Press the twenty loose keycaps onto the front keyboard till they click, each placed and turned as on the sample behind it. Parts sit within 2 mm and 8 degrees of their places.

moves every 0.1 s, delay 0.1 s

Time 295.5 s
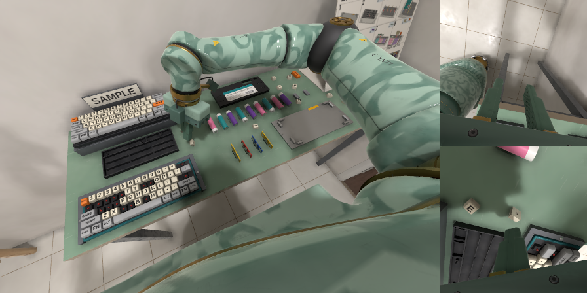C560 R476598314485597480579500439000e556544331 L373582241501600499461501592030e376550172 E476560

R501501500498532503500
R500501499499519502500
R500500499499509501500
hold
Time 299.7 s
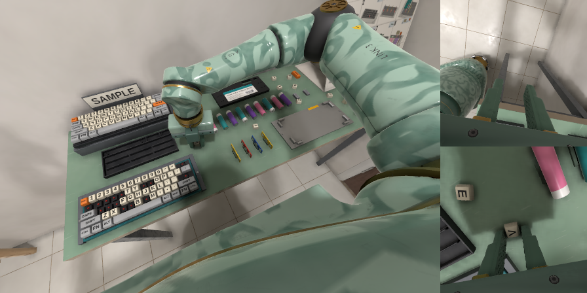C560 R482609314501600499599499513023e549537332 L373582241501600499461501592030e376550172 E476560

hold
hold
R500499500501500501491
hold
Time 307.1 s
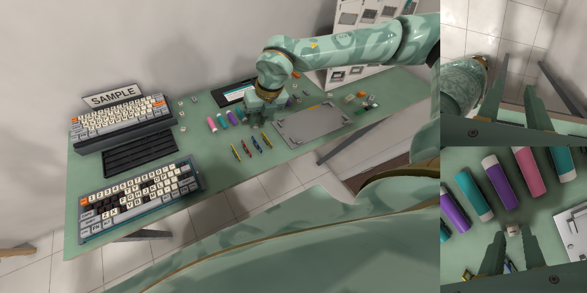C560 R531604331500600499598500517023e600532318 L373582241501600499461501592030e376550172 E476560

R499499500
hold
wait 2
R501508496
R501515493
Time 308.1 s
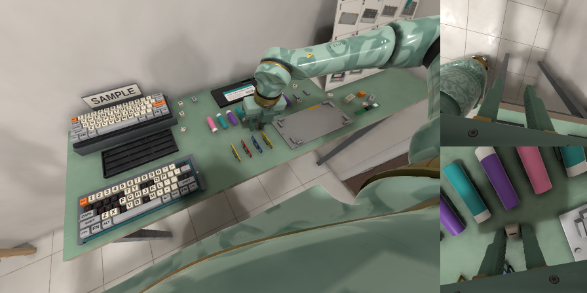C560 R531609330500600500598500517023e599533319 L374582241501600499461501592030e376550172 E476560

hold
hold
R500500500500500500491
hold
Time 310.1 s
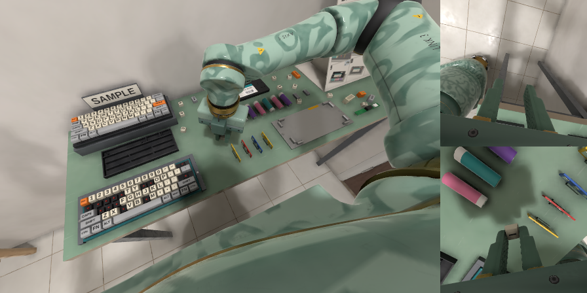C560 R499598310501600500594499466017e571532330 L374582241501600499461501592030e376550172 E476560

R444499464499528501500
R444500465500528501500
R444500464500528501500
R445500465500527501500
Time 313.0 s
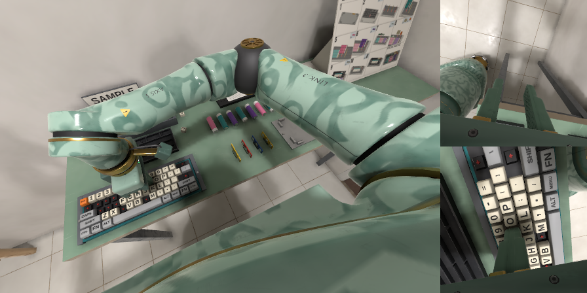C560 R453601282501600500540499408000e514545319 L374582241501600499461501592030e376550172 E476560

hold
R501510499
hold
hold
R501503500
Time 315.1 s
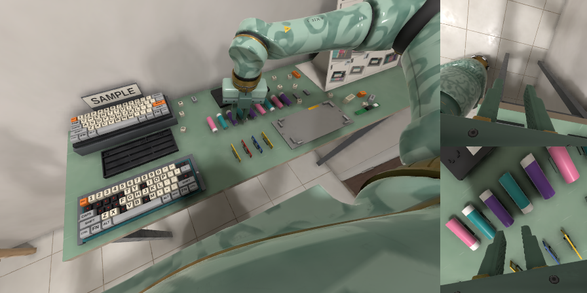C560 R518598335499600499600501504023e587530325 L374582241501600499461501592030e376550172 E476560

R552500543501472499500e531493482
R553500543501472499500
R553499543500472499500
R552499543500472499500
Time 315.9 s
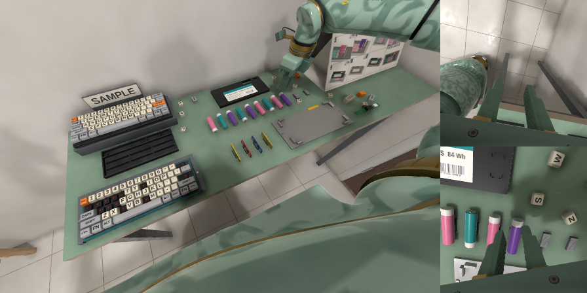C560 R562598370499600499565502576023e605528314 L373582241501600499461501592030e376550172 E476560

R540508534500477499500
R528513524500483499500
R516516514501490499500
R506511506501495500500
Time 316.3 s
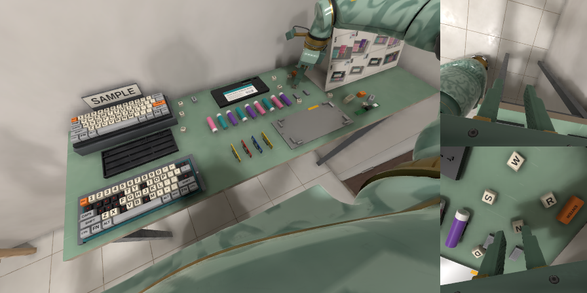C560 R576602382500600498540502591023e602530316 L373582241501600499461501592030e376550172 E476560

R502504502
hold
hold
R497508500501501500500
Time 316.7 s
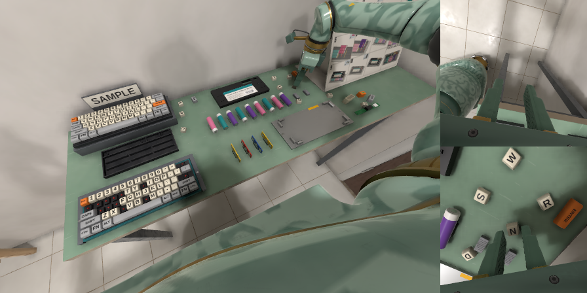C560 R577604383499600499538501593023e601531317 L373582241501600499461501592030e376550172 E476560

R494515501500502500500
R495513501
R498506501500501500500
hold
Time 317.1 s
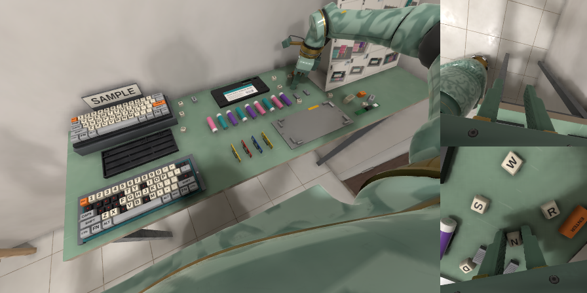C560 R576609383499600499539501592023e600533318 L373582241501600499461501592030e376550172 E476560

R500500499
hold
R500500500500500500491
hold
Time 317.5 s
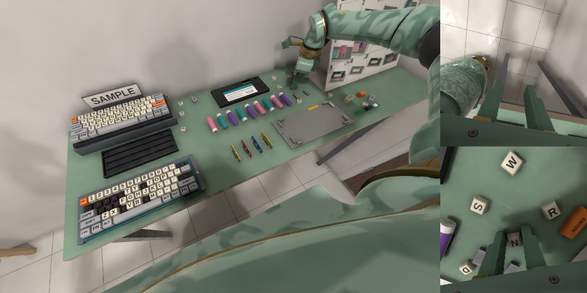C560 R576609383499600499540501592017e600533318 L373582241501600499461501592030e376550172 E476560

hold
hold
R500500499500500500495
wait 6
R501501499
hold
hold
R499491498
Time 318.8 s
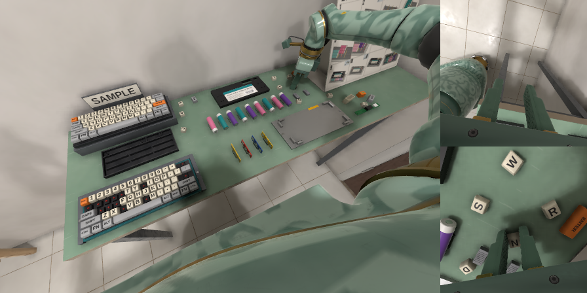C560 R576609383499600499540501592017e600533318 L373582241501600499461501592030e376550173 E476560

R496480495500499500500
R485473486501493500500e509483493
R473474475500485499500e510483491
R462482464500478499500
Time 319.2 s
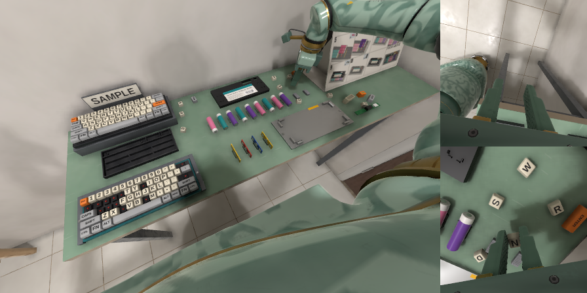C560 R570600377500600500530500595017e603528316 L373582241501600499461501592030e376550172 E476560

R455492457499474500500
R451498454499472500500
R450500453499472500500
R449500453499472501500
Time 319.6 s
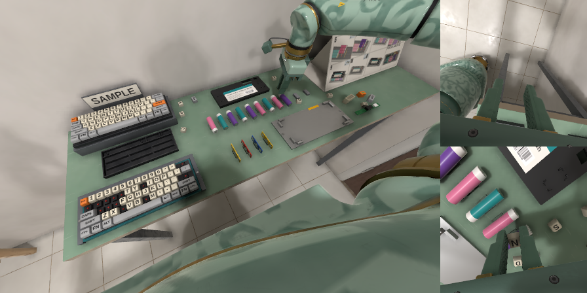C560 R550598359501600500492500600017e604526315 L373582241501600499461501592030e376550172 E476560

R450500452499471501500
R450500453499471500500e478492514
R449500452499471500500
R449500452499472501500
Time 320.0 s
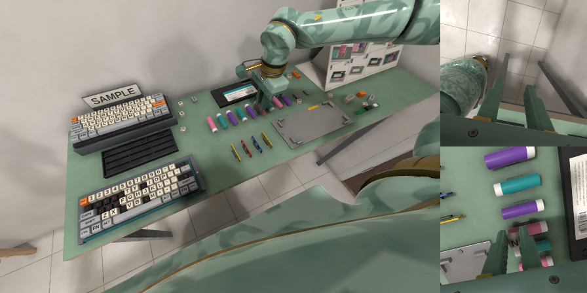C560 R532598343501600500458500591017e599525318 L373582241501600499461501592030e376550172 E476560

R449500452500471501500
R449500452500471501500
R449500452499471500500
R449500452499471500500
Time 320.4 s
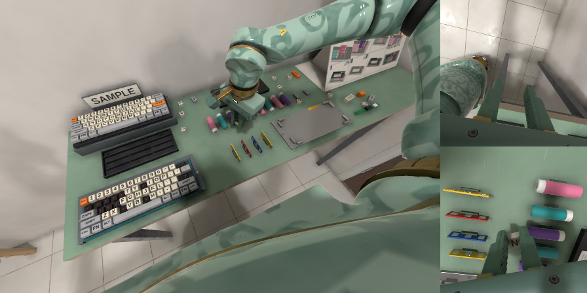C560 R509598321501600501422500563017e577522328 L373582241501600499461501592030e376550172 E476560

R449500451499471501500
R449500451499472501500
R450500451499471501500
R450500451499471500500
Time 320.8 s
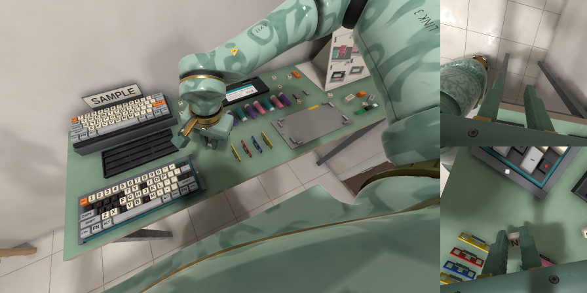C560 R491598305501600500405501532017e557521331 L373582241501600499461501592030e376550173 E476560

R449500451499471501500
R449500451499472501500
R450500452499472501500
R454500455499474500500
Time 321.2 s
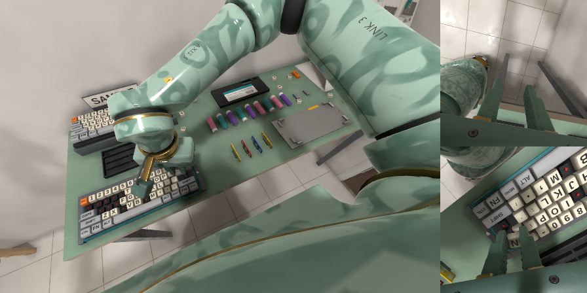C560 R468598283501600500401502486017e522521323 L373582241501600499461501592030e376550173 E476560

R459501460499477501500
R469503469500483501500
R479504479500489501500
R489503488
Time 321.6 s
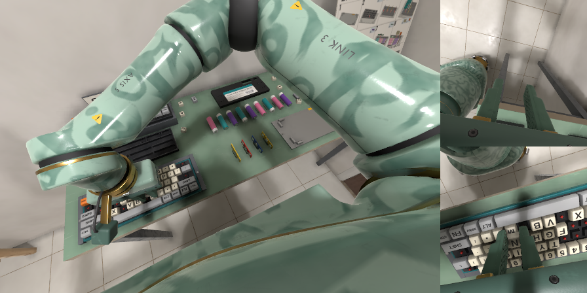C560 R455599272502600501407502463017e509522315 L374582241501600499461501592030e376550173 E476560

R496501495499498501500
R499500499
hold
R500500500
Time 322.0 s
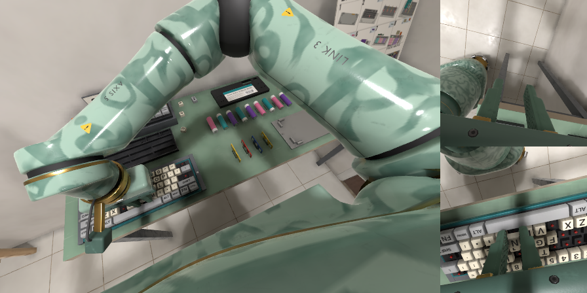C560 R453600270501600500408500460017e506523313 L373582241501600499461501592030e376550172 E476560

R500502500
R500504500
R500505499
R500504499500500500510
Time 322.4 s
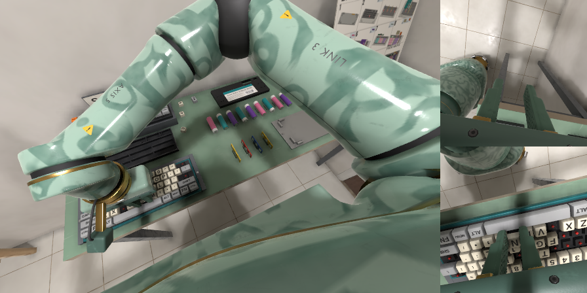C560 R453601270501600500408501460017e506523313 L373582241501600499461501592030e376550172 E476560

R501502500500500500505
R501501500
hold
R500500500
R499497503
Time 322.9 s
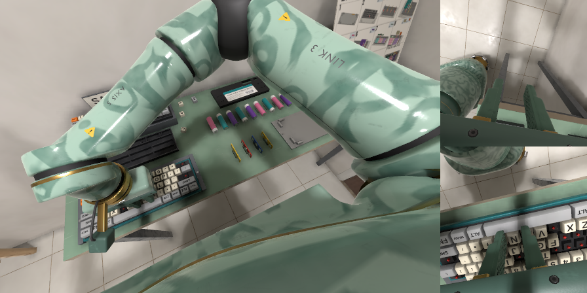C560 R453602270501600500408501460022e506524313 L373582241501600499461501592030e376550172 E476560

R498494506500500500478
hold
R500500501
R500503500
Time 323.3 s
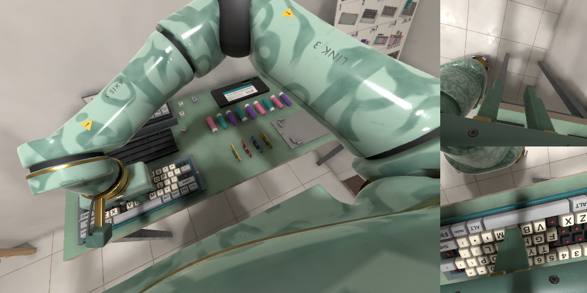C560 R452601271501600500408501460000e506523313 L373582241501600499461501592030e376550172 E476560

R500505500
R500508500
R501511499
R501511499
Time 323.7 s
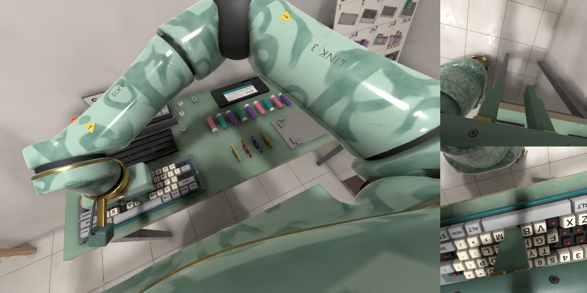C560 R452602271501600500408500460000e506524313 L373582241501600499461501592030e376550173 E476560

R501511500
hold
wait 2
R501504500
R503497501500500499540
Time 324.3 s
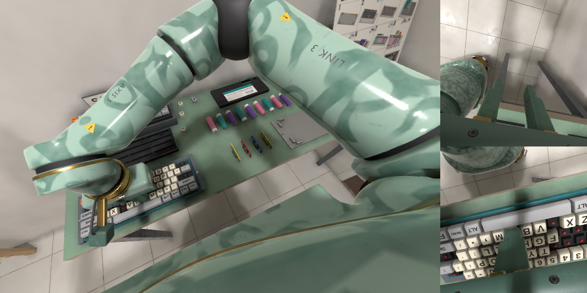C560 R452602272500600500408500460000e506524314 L373582241501600499461501592030e376550173 E476560

R511492510501503500540
R521488521501506501528
R533491533501509501500
R542496543501512500500
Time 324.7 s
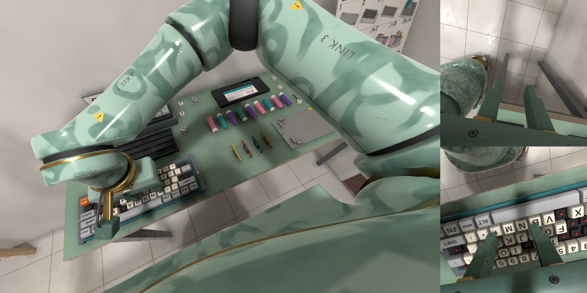C560 R457599276500600501407501464047e511521317 L373582241501600499461501592030e376550173 E476560

R546498547502515500500
R547499548502516500500
R547499548502516500500
R548500548502516499500
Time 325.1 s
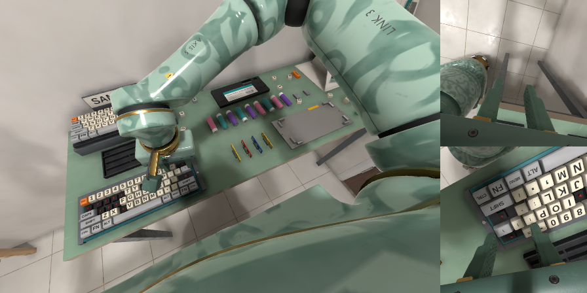C560 R477598296499600503401500486047e540518329 L373582241501600499461501592030e376550172 E476560

R548500548502517499500
R547500548502517499500
R547499548502516499500
R548499547502516499500
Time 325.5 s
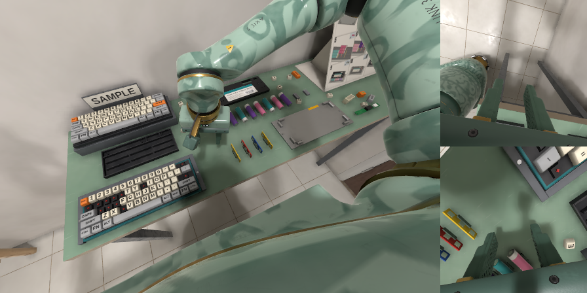C560 R494598313500600505400500507047e558517330 L373582241501600499461501592030e376550172 E476560

R548499548503516499500
R548500548503516499500
R548499549502517499500
R548499548502517498500
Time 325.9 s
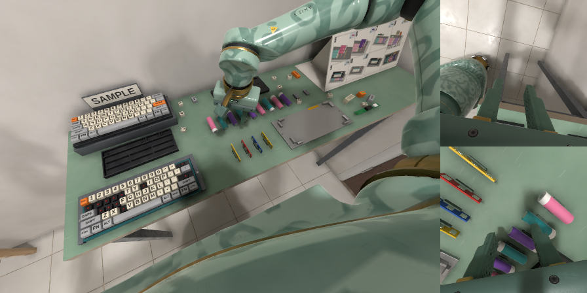C560 R514598332502600507404500529047e580517326 L373582241501600499461501592030e376550172 E476560

R548499548502516498500
R548500548502516498500
R548499548502516499500
R547499548503516499500
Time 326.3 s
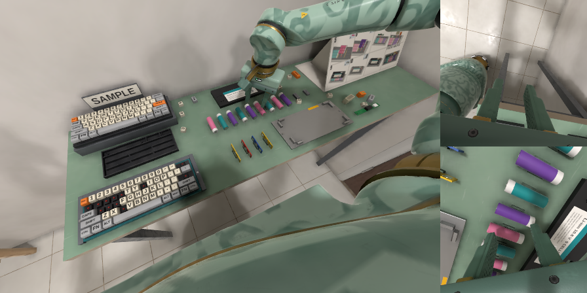C560 R536598354506600508415500553047e595520320 L373582241501600499461501592030e376550172 E476560

R547499548503517498500e510511496
R547499548502517498500
R548499548501516498500
R548499548502516498500
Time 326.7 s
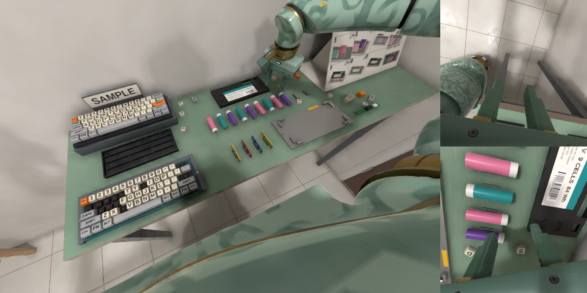C560 R553598371509599509428500569047e598523318 L373582241501600499461501592030e376550172 E476560

R547499547502516498500
R546500547502516498500
R543503544502515498500
R537507538502513498500
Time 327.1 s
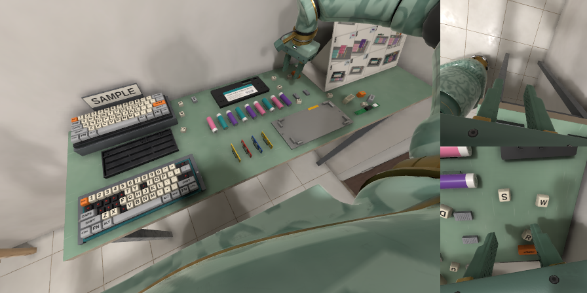C560 R572598390512599507446501584047e593526322 L373582241501600499461501592030e376550172 E476560

R525513526501510498500
R514516514501506499500
R506511506
hold
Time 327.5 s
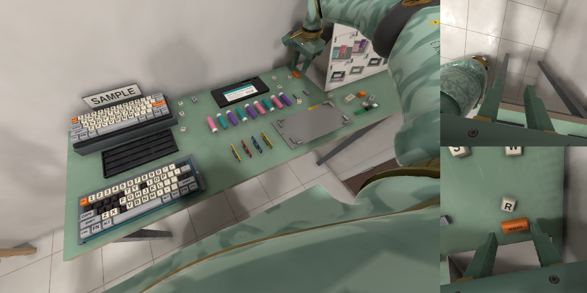C560 R584604401515599506459501591047e581534328 L374582241501600499461501592030e376550172 E476560

hold
hold
hold
hold
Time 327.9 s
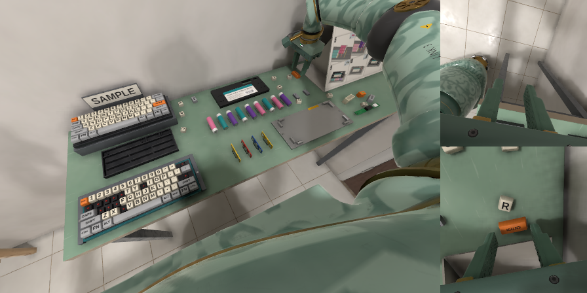C560 R584604402515599507459500591047e581534328 L373582241501600499461501592030e376550172 E476560

R500499501
hold
hold
hold
R501508499
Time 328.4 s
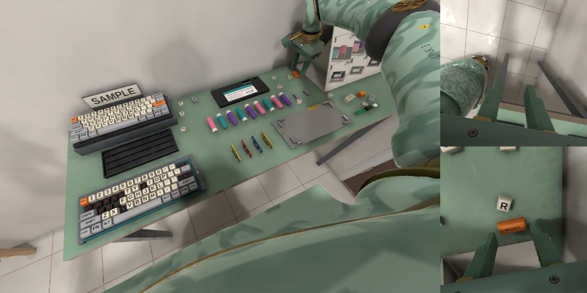C560 R584604402515599507459500591047e580534328 L373582241501600499461501592030e376550172 E476560

R501515499
R500514500
R500507500500501500500
hold
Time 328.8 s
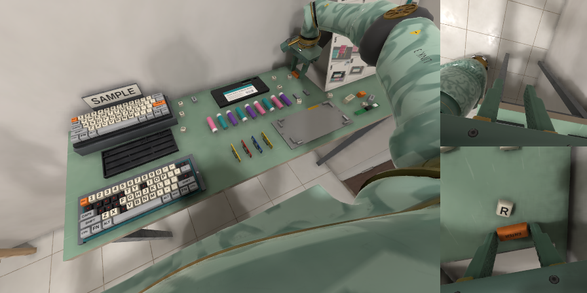C560 R584609402515599506459500591047e579538328 L373582241501600499461501592030e376550172 E476560

hold
hold
R500499500500500500491
hold
hold
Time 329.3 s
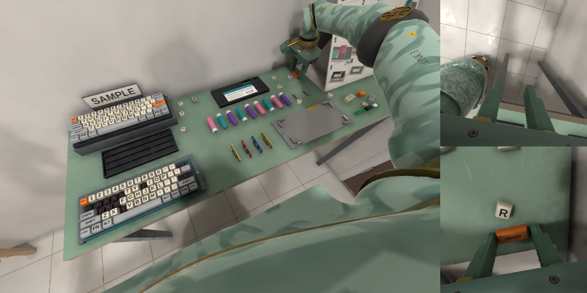C560 R584609402515599506460500592041e579538328 L373582241501600499461501592030e376550172 E476560

hold
R500500499500500500496
hold
hold
R499490498
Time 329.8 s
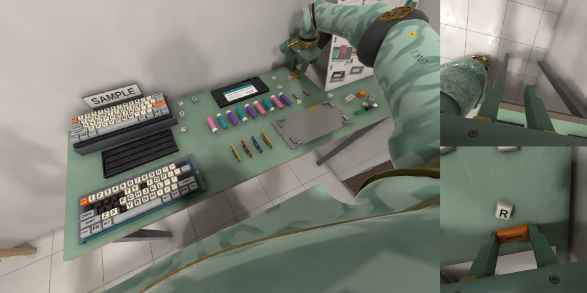C560 R584609402515599506460500592041e579538328 L373582241501600499461501592030e376550172 E476560

R496480496500499500500
R488473486500495500500
R478473475500490500500
R468481464500486500500
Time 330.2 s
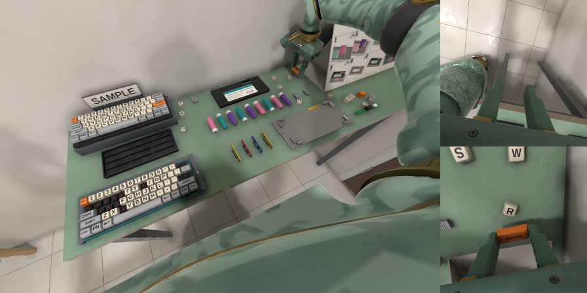C560 R581601398516598508455500589041e585532326 L373582241501600499461501592030e376550172 E476560

R460491456500483500500
R457498453499482500500
R456500452499482500500
R456500452499482500500
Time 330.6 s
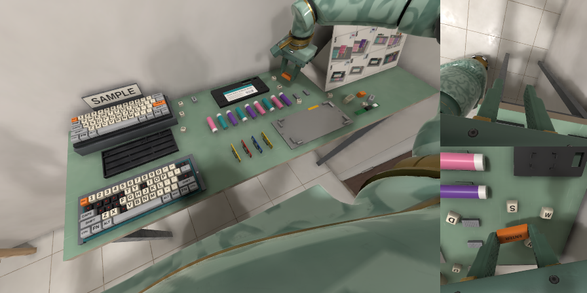C560 R564597381514598512435500576041e597524319 L373582241501600499461501592030e376550172 E476560

R456500452499481500500e503493497
R456500452499481501500e498492500
R456500452499482501500e494495503
R456500452499482500500e487495507
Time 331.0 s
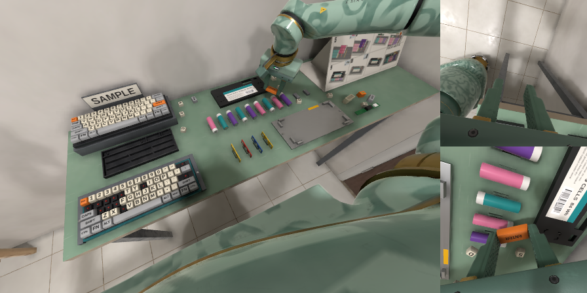C560 R543597359510598515416500554041e599521318 L373582241501600499461501592030e376550172 E476560

R456501452499481500500
R455501452499481500500
R455501451499481500500
R455500451499481500500
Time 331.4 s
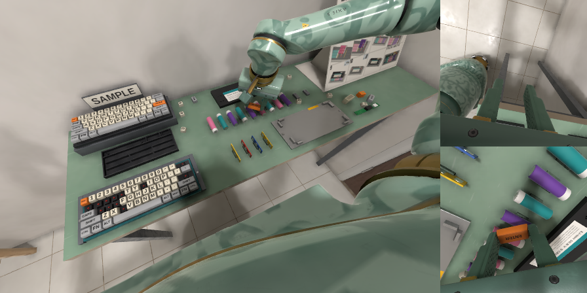C560 R527598342507598517406501533041e592519321 L373582241501600499461501592030e376550173 E476560

R456500451499481501500
R456500452499481501500
R455501451499481500500
R455501451499481500500
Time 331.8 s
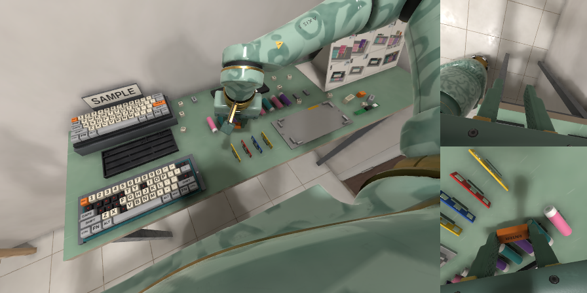C560 R509598323502598518400501506041e577517327 L373582241501600499461501592030e376550173 E476560

R455500451499482500500
R455500451499482501500
R456500451499482501500
R459501454499482500500
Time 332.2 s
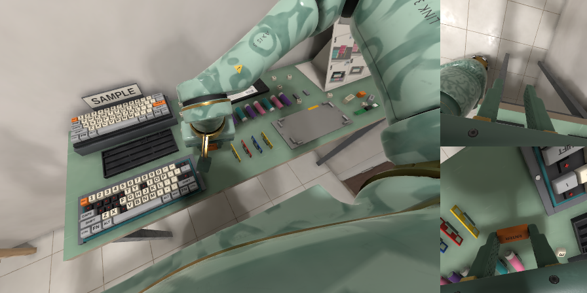C560 R491598303498598518402501480041e552517330 L373582241501600499461501592030e376550173 E476560

R463502460499484500500
R472504469499489501500
R481505478499493501500
R490503488
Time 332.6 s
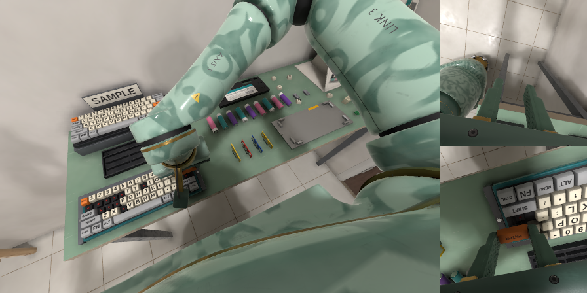C560 R477599288494599516408501461041e529518326 L373582241501600499461501592030e376550173 E476560

hold
hold
hold
R500502500
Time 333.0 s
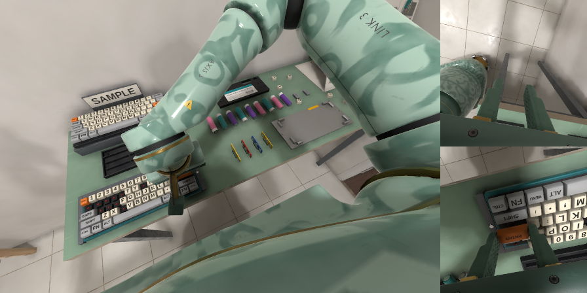C560 R476599287494599516408501460041e528519325 L373582241501600499461501592030e376550172 E476560

R500505500
R500506500
R500504500500500500510
R501502500500500500505
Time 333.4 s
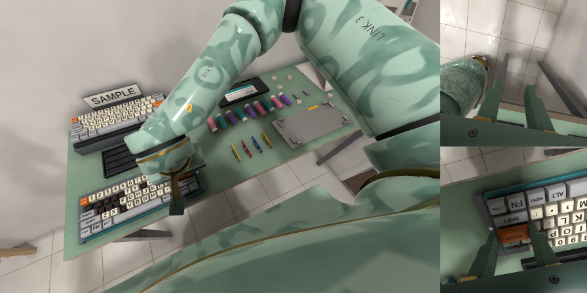C560 R476601287494599516408501460050e527520325 L373582241501600499461501592030e376550172 E476560

R501500500499500500500
R501497499495500498500
R501494499492500496500
R501495499490500495500
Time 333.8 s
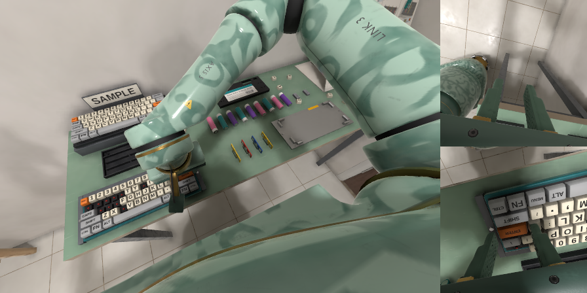C560 R476601287496599511408501460046e528521326 L373582241501600499461501592030e376550172 E476560

R500499499490500495460
R500501499493500497460
R501503499497500499484
R501503500
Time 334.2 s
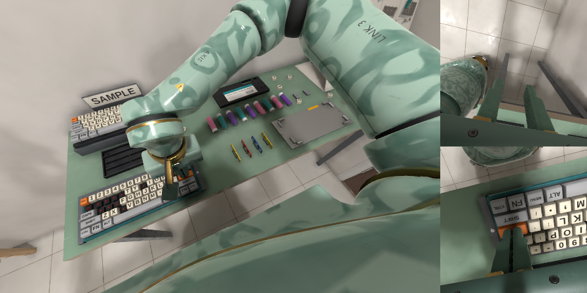C560 R476600287501600500408501460000e531523327 L373582241501600499461501592030e376550172 E476560

R500504500
R500508500
R500511499
R501511499
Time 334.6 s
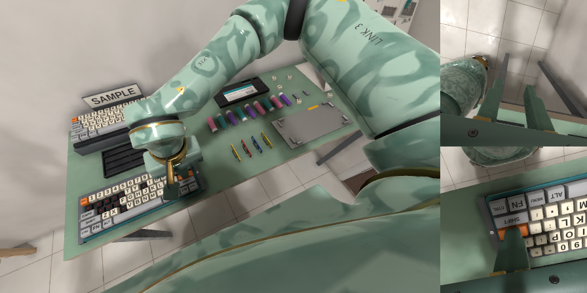C560 R476602287501600500408501460000e531524328 L373582241501600499461501592030e376550173 E476560

hold
hold
R501503499
R503497501500501500540
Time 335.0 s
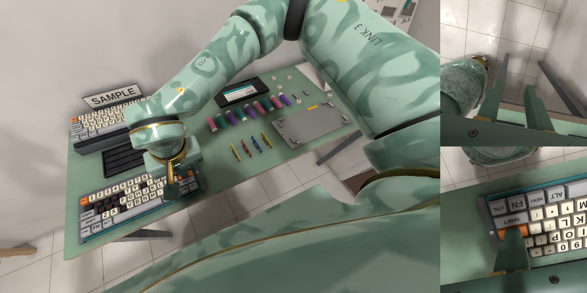C560 R476602287501600500408501460000e531524328 L373583241501600499461501592030e376550173 E476560

R514491506500505500540
R528488513500510500527
R544491520500516500500
R555496526500522500500
